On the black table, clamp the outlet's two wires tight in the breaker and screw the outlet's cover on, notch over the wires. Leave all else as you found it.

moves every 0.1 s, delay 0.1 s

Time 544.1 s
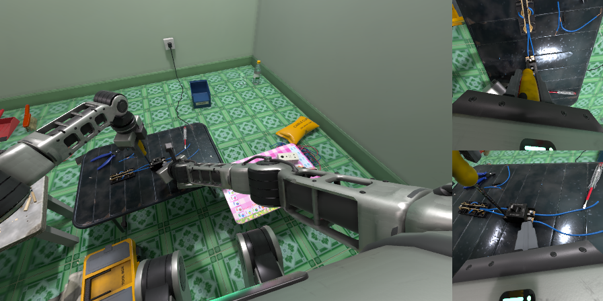C552 R436649350442560554568500573000e522579291 L423623346498600505498495600027e408560274 E485550

L501514492495506499500
hold
hold
hold
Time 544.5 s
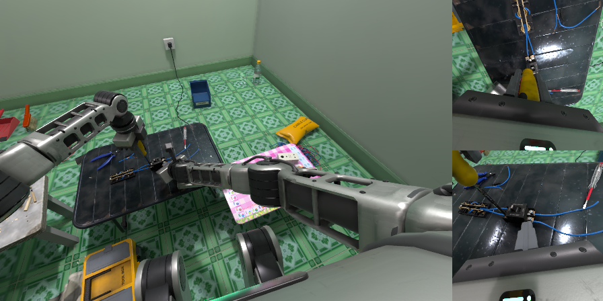C552 R436649350442560554568500573000e522579291 L423623346498600505504495600027e408560274 E485550

hold
hold
L501514492495502499500
L501514492495506499500
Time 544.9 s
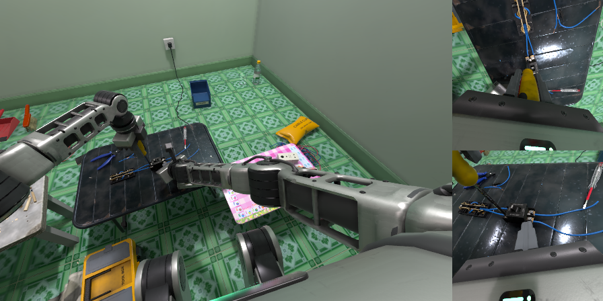C552 R436649350442560554568500573000e522579291 L423623346498600505504495600027e408560274 E485550

L501514492495510499500
L501514492495511499500
L501514492495510499500
hold
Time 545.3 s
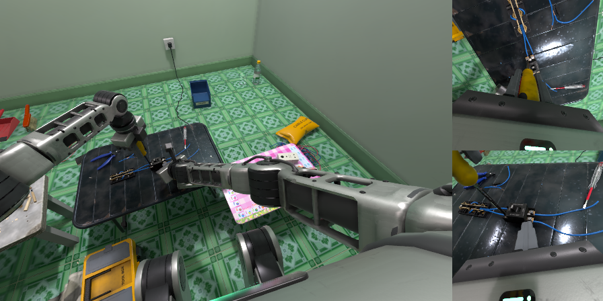C552 R436649350442560554568500573000e522579291 L423623346499600505516495599027e408560274 E485550

L501514492496503499500
hold
hold
hold
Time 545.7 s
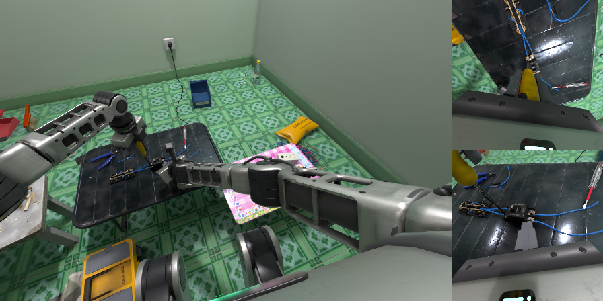C552 R436649350442560554568500573000e522579291 L423623346499600506519495598027e408560273 E485550

hold
hold
L500511495495493499500
L500508498495484499500
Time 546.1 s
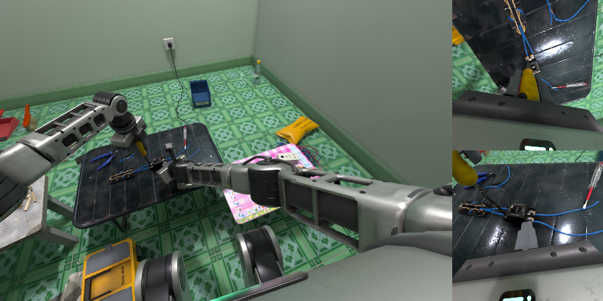C552 R436649350442560554568500573000e522579291 L423623346499600506517495598027e408560273 E485550

R500500500 L499505500496482499500
L499502501497484499500
R500501500 L498500501498490499500
L499498500
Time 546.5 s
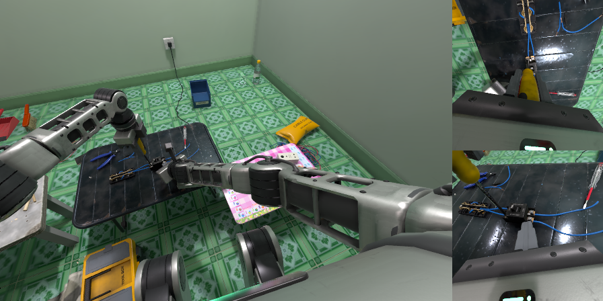C552 R436649350442560554568500573000e523579291 L423623347500600502493498600027e411559275 E485550

L500495500
L500493500
L500493500
L500495500
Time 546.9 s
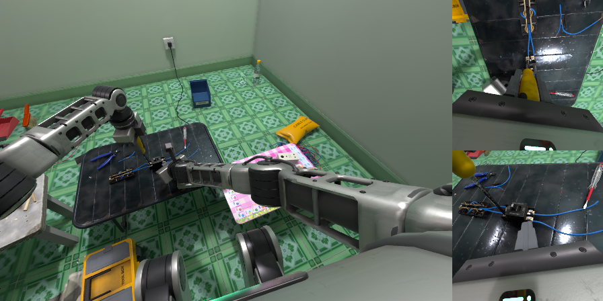C552 R436649350441560554568500573000e523579291 L423621347500600501491499600027e411558276 E485550

L500496500
hold
hold
hold
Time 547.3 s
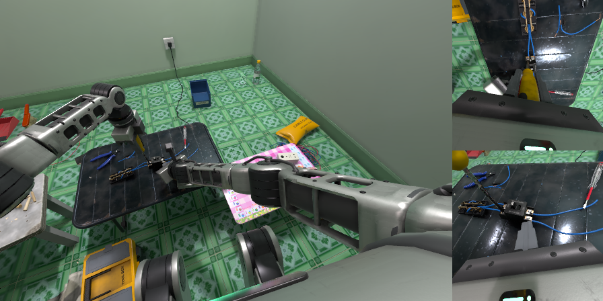C552 R436649350442560554568500573000e523579291 L423620347500600501491499600027e410558276 E485550

hold
hold
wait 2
L500501500
L500503500
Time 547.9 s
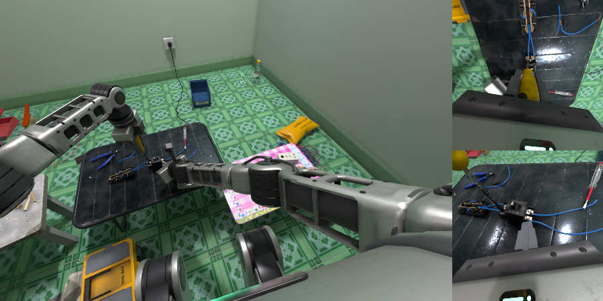C552 R436649350442560554568500573000e523579291 L422620347500600501491499600027e410558276 E485550

L500505500500500500500
L500506500
L500505500
L501503500
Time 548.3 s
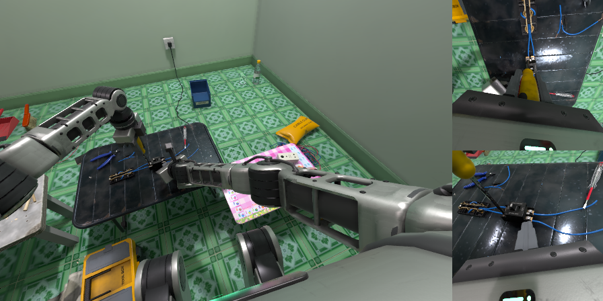C552 R436649350442560554568500573000e523579291 L422622347499600501491499600027e411559276 E485550

L500502500500497500500
L500501500500494500500
L500501500500493500500
L500501500500492500500
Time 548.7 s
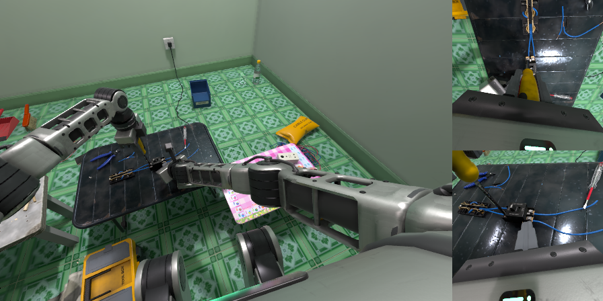C552 R436649350442560554568500573000e522579291 L423623347499600501486499599027e412559276 E485550

hold
hold
L500500500500502500500
L500500500500504500500
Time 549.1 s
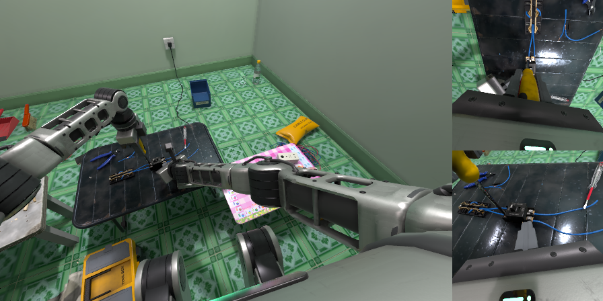C552 R436649350441560554568500573000e522579291 L423623347499600501480499598027e412559276 E485550

L500499500500503500500
L500498500
L500497500
L499497500
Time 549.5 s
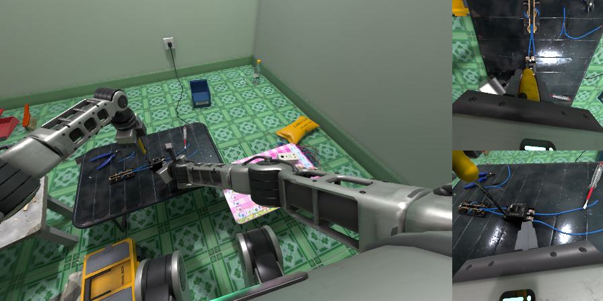C552 R436649350441560554568500573000e522579290 L423623347499600501484499599027e412559276 E485550

L499496500
L500494500
L501495500
L500497500
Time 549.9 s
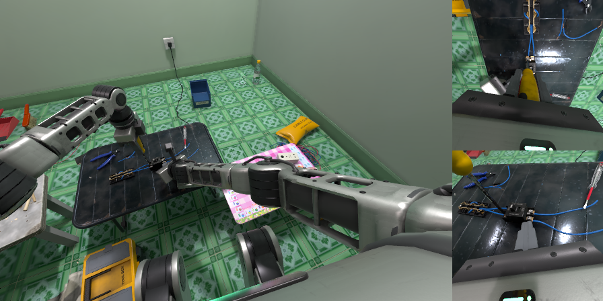C552 R436649350441560554568500573000e522579290 L422621347499600501484499599027e411559276 E485550

hold
hold
hold
hold
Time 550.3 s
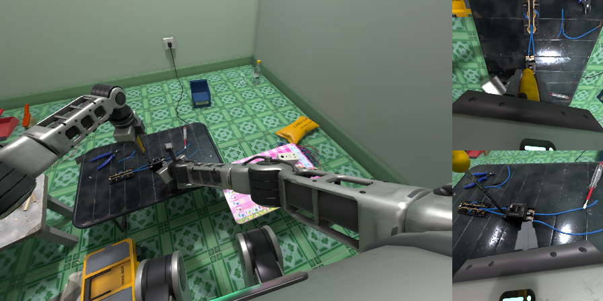C552 R436649350442560554568500573000e522579291 L422620347499600501484499599027e411558276 E485550

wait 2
L501500500500501500500
R500498499 L501498500
R503492497 L500488500500500499500e494493500
R507484494 L500478499501497499500
R510475489499501501500 L501477494501489498500
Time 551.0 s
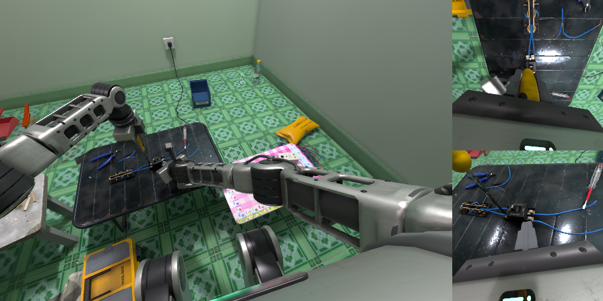C552 R436648349442560555568500573000e525579292 L423618347500600501484499599027e410557276 E485550

R512471487497503501510 L501481488500479497500
R513477489492509503508 L501487486500473496500
R512487492487515504505 L501492485501472495500
R511496494484518505500 L501494484501472495500
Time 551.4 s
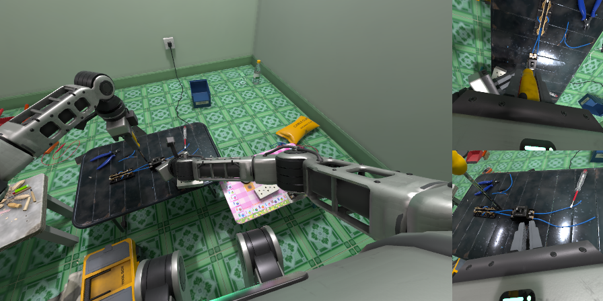C552 R441637345443561555571503570008e539579298 L423610344502600503463498593027e403557271 E485550

R510500496483519506507 L502493485500471496500
R510503497483519505500 L502494486500471496500
R509502496483519505506 L501494485501471495500
R509502495483519506500 L501494485501471495500
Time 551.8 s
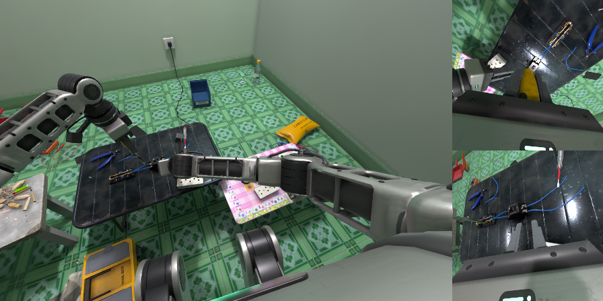C552 R446636342453570553586524545018e540581296 L424607337507600506427501568027e397560264 E485550

R509502496483518506506 L501494486500472495500e489503484
R509502496483518505500 L501494486500472495500
R509502495483519505506 L501494486501471496500
R509501495483519505500 L500494485501471496500
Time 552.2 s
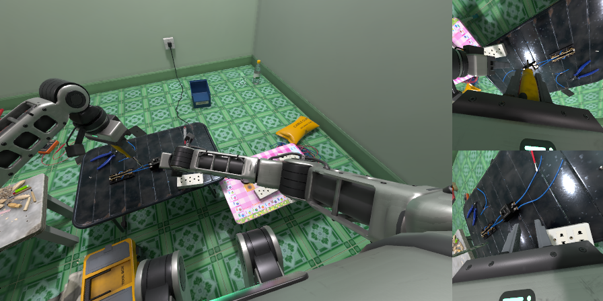C552 R451637340462581544591540506030e540583294 L424604330511599512403508525027e392563257 E485550

R509500496483519505506e501500501 L500493485500471495500
R508501495483519505500 L501494486500471495500
R508501495483519506506 L501494486501472496500
R508501495483518506500e503500500 L500494485501472496500
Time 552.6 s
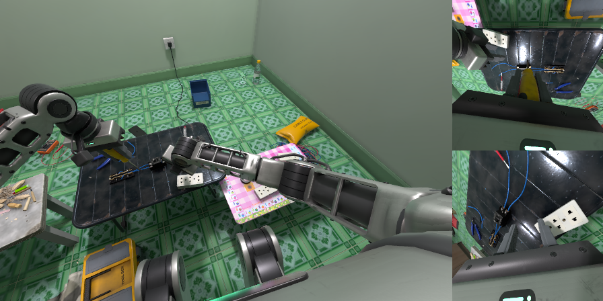C552 R455637338466588532584544468042e540583294 L424601323511598518403514481027e389565250 E485550

R509501495483518505505 L500494485500471495500
R508501496483519505500 L499494485500471495500
R508501495483519505506e504502499 L500494485501471496500
R508500495483519505500e505501500 L500494486501471496500
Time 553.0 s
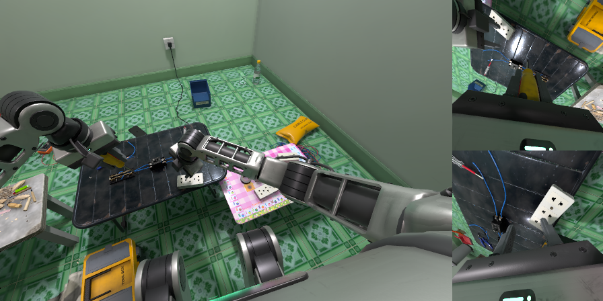C552 R458638336466592520569539438053e541584293 L424599317508597523418520446027e387568243 E485550

R507500495483519505506 L500494486500472495500
R507501495483518505500 L500494485500472495500
R507500495484518505505e507503498 L500494485501472496500
R507500496485517505500e508503499 L499494486501473496500
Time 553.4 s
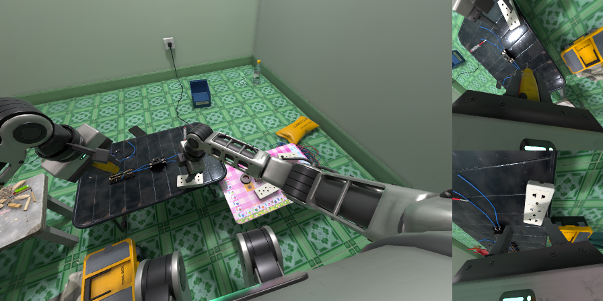C552 R461638334461592504540521411065e543586292 L424596310503596527455526414027e387570238 E485550

R505500496486515505500 L499494487500476496500e497498495
R504500497489512503500 L500496490500481497500e495495497
R503499498493508502500 L500497493500486498500e496494498
R502500499496504501500 L500498496500493499500e497496499
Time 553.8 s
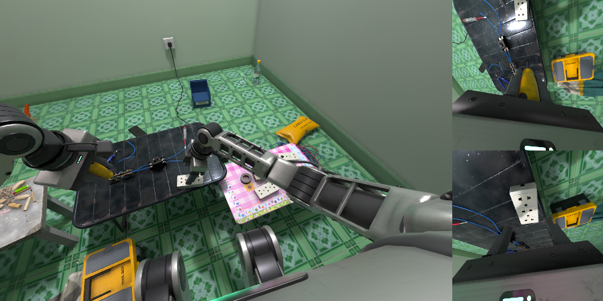C552 R464638332455589495517503402070e546587291 L424594304498596529490528405027e386570235 E485550

R501500500499501501503
R500500500500500500500
L500500500500500500500
R499500500
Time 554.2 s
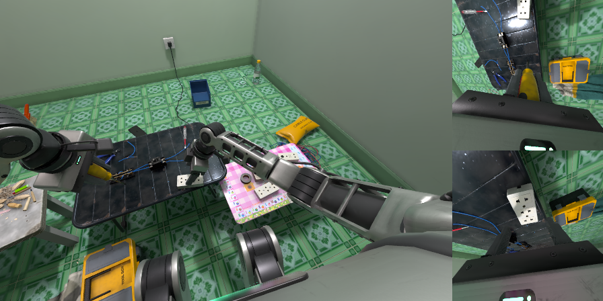C552 R465637332454588494514500401073e547587290 L424593303497596529496528404027e385569235 E485550

hold
hold
hold
R499507500500500500495e501498502
R499515500500500501490e500499501
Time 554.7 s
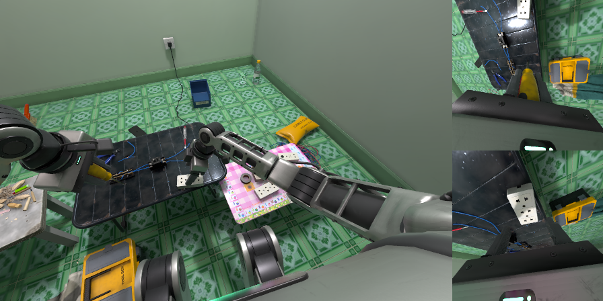C552 R464638332454589494514500401073e546587290 L424593303497596529496528404027e385569235 E485550

R499521500e499499501
R498523499e497498502
R499520500e497498502
R500514500e498498502
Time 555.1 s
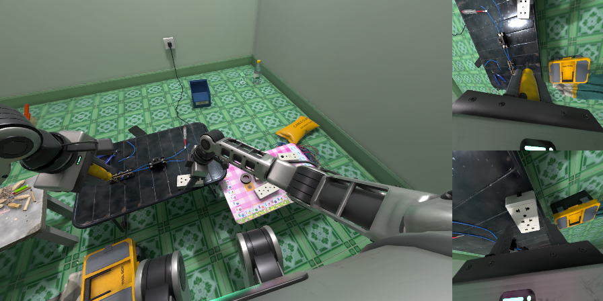C552 R464646331453588493514500401063e546586291 L424593303497596529496528404027e385569235 E485550

R501507500
R501502500500500500497
hold
R500500500500500500485
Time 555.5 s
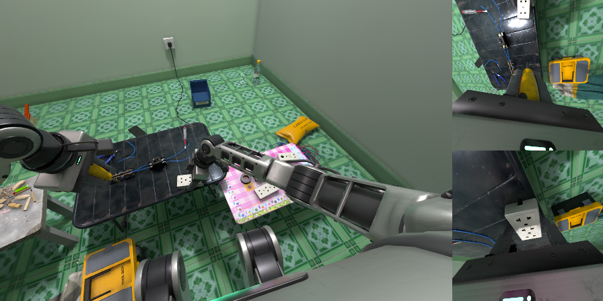C552 R464650331453588494514500401060e545586292 L424593303497596529496528404027e385569235 E485550

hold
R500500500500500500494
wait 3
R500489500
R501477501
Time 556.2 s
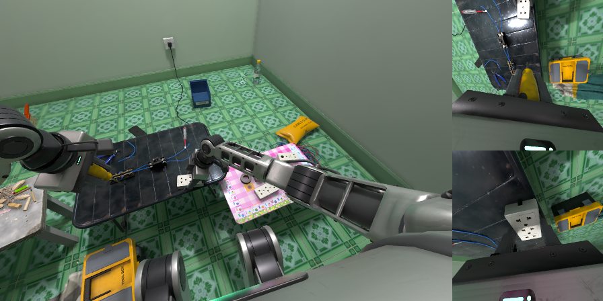C552 R464650331453588493514500401049e545586292 L424593303497596529496528404027e385569235 E485550

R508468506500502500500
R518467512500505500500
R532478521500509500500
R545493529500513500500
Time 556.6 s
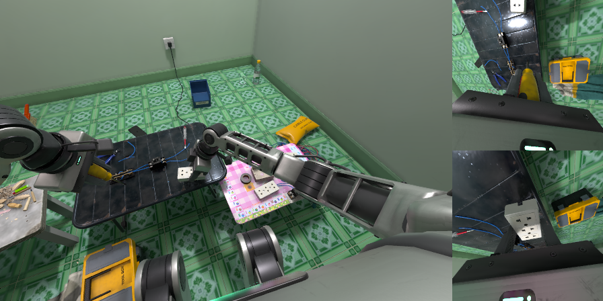C552 R466639333453588495511500401049e552585294 L424593303497596529496528404027e385569235 E485550

R551500533500515500500
R551501533500515500500
R552501533500515500500
R553501534500516500500
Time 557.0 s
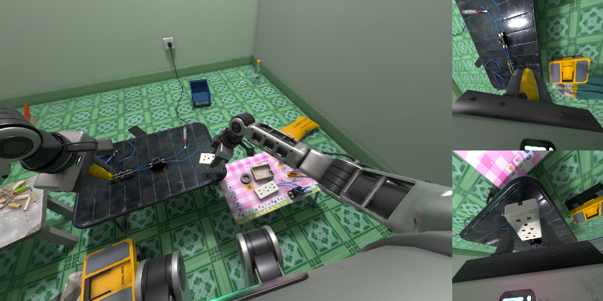C552 R489636348453588506489500401049e565583294 L424593303497596529496528404027e385569235 E485550

R552501534500516500500
R552501533500515500500
R552501533500515500500
R552501533500515500500
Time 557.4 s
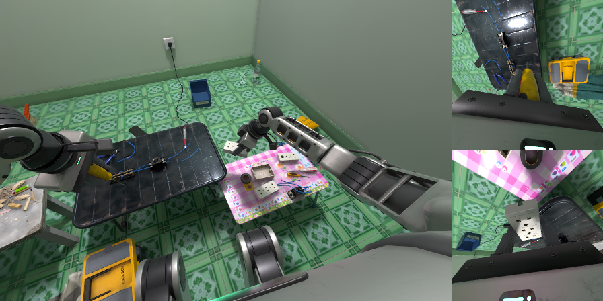C552 R513636363456588516465500406049e575581293 L424593303497596529496528404027e385569235 E485550

R550500532500514500500
R545500529500513499500
R535500522501510499500
R524501515501507500500
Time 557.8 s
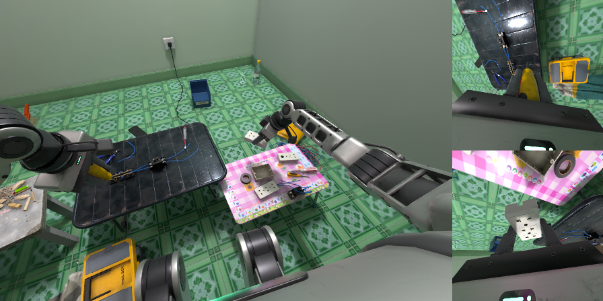C552 R535636377460588525446500416049e579577295 L424593303497596529496528404027e385569235 E485550

R512500508500504500500
hold
hold
hold
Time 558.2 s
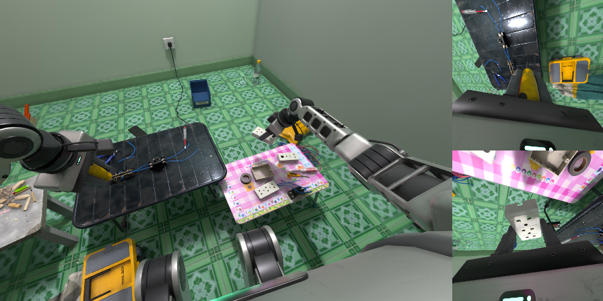C552 R541636381462588528440500420049e579575296 L424593303497596529496528404027e385569235 E485550

hold
hold
B500500505
B500500513
R500500500 B500500522
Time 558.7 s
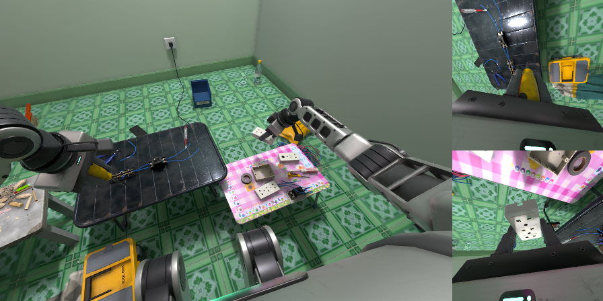C552 R540637381462588528441500419049e579576296 L424593303497596528497528404027e385569235 E485550

R499500500 B500500531
B500500540
B500500547
B500500554
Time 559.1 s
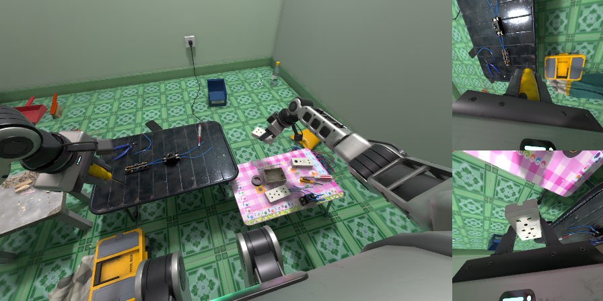C550 R535635388462588527442500418049e577574303 L421592308496596528499528404027e383567241 E485550

R499500500 B500500561
L499500499 B500500566
B500500570
B500500574
